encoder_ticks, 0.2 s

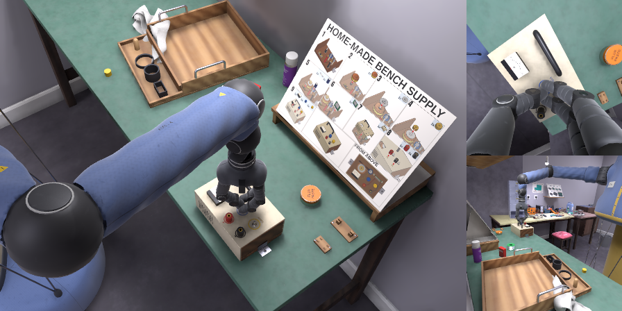R joints 99 51 -114 99 -72 2 150, 763 -386 116, 1 0 -100, 98 -21 1, 0, tips 0 -4 174, 15 3 176, -15 3 176. Torso joints 751. Base. Camera 608 -993 1159, 13 58 -80, 98 -22 0
3177,2627,752,3178,1225,2074,3754,0,0,-4,174,15,3,176,-15,3,176,751,0,0,2048

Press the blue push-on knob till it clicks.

3168,2625,749,3173,1233,2070,3751,0,0,19,161,15,-13,168,-15,-15,167,750,0,0,2048
